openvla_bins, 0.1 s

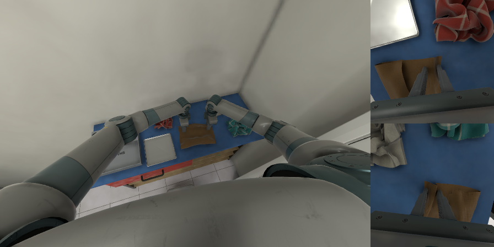R 163 19 949, 0 52 85, 13 85 -52, 28. L -14 34 940, 0 52 85, -18 -84 52, 28. Base. Head -12 58. Camera 1611, 0 -53 -85

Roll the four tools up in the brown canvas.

127 128 128 128 128 128 48 127 129 127 129 129 129 48 128 128 128 128 128
